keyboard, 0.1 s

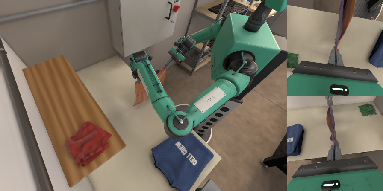R 201 651 733, -61 70 -38, -62 -11 78, 3. L 8 652 585, 3 98 18, 62 12 -78, 3. Base. Camera 1776, 4 81 58, 100 -5 0

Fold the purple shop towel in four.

R> d6 r12 s8 x3 L> d6 r12 s7 x3
